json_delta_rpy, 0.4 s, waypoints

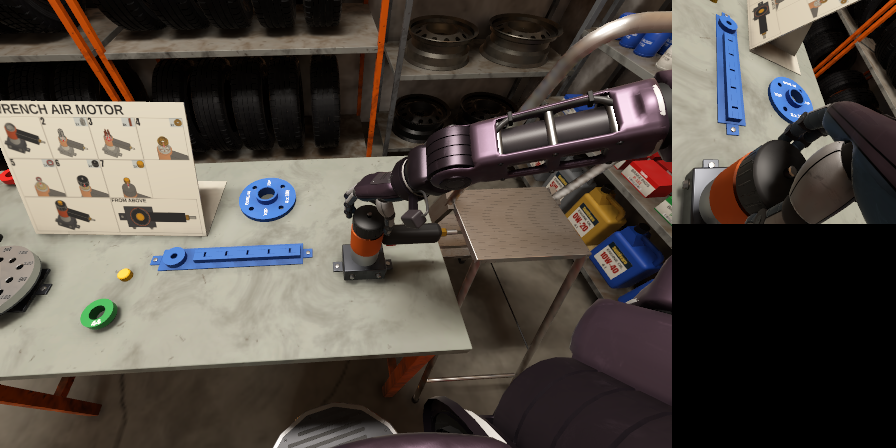R 422 -171 171, -1 0 -100, 77 63 -1, 62, tips 13 2 105, 20 77 105, 5 77 105, -8 33 54, -18 33 49. Base. Camera 123 -24 583, 59 -17 -79, -28 -96 0

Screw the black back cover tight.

{"arm": {"position": {"x": 1.7, "y": -0.7, "z": 0.0}, "rotation": {"roll": 0.1, "pitch": -0.1, "yaw": 32.7}, "thumb": {"thumb_x": 0.6, "thumb_y": 0.2, "thumb_z": 0.0}, "index": {"index_x": 0.0, "index_y": -0.3, "index_z": 0.0}, "middle": {"middle_x": -0.9, "middle_y": -0.7, "middle_z": 0.0}, "ring": {"ring_x": 0.0, "ring_y": 1.0, "ring_z": 1.0}, "little": {"little_x": 0.6, "little_y": 0.7, "little_z": -0.4}}, "base": {"forward": -0.1, "left": -0.1, "turn_left": 0.0}}
